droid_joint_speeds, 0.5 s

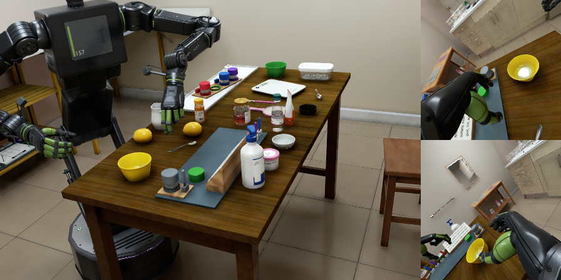R joints -35 52 -1 123 59 1 63, 379 -224 913, 42 87 -25, 90 -43 0, 66, tips 15 6 125, 21 87 125, 4 87 125, -12 87 122, -28 88 109. L joints 76 43 -90 104 63 -49 25, 496 92 901, -1 1 -100, -73 69 1, 66, tips 15 -6 124, 23 -88 126, 6 -87 125, -10 -40 66, -21 -39 60. Torso joints 440. Base. Camera 1719 -520 1514, -76 47 -45, 56 82 -9

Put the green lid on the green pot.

[0.00, 0.00, -0.01, 0.00, 0.00, 0.01, 0.00, 0.30, 0.000, 0.000, 0.000, 0.000, 0.000, 0.000, 0.000, 0.000, 0.000, 0.000, 0.000, 0.000, 0.000, 0.000, 0.000, -0.02, -0.59, 0.07, -0.99, -0.21, -0.08, 0.43, 0.31, 0.000, 0.000, 0.000, 0.000, 0.000, 0.000, 0.000, 0.000, 0.000, 0.000, 0.000, 0.000, 0.000, 0.000, 0.000, 0.002, 0.000, 0.000, 0.000]
